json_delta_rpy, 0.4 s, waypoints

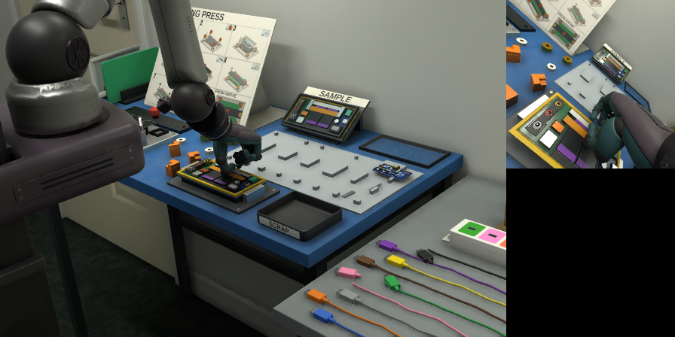R 429 91 19, 4 4 -100, 97 24 5, 0, tips 17 37 100, 18 61 107, 6 43 74, -10 40 66, -21 39 60. Base. Camera -308 -952 617, 54 73 -42, 78 -63 -8

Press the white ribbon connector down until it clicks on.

{"arm": {"position": {"x": 2.8, "y": 0.9, "z": -0.8}, "rotation": {"roll": 0.1, "pitch": 0.4, "yaw": 0.1}, "grip": 0.11, "thumb": {"thumb_x": 2.2, "thumb_y": -11.1, "thumb_z": 12.6}, "index": {"index_x": -0.2, "index_y": -0.5, "index_z": -0.2}, "middle": {"middle_x": 0.8, "middle_y": 0.3, "middle_z": -0.7}, "ring": {"ring_x": 0.0, "ring_y": 1.0, "ring_z": -1.5}, "little": {"little_x": -0.7, "little_y": -0.3, "little_z": 0.1}}, "base": {"forward": 0.0, "left": 0.2, "turn_left": 0.0}}
